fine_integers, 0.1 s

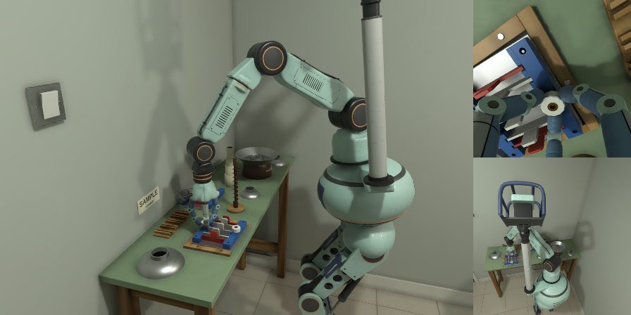R 436 286 44, -1 0 -100, 36 -93 -1, 23, tips 0 -19 146, 19 7 146, -14 12 146. Base. Camera 126 1280 634, 19 -92 -33, -98 -19 -2
43620,28556,4403,-30854,-5748,199,2276,0,-1895,14641,1918,694,14583,-1432,1219,14590,0,0,0

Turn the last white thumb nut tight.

43635,28541,4391,-30878,-5670,211,2853,0,-2295,14641,2218,894,14583,-1832,1319,14590,-25,-7,0
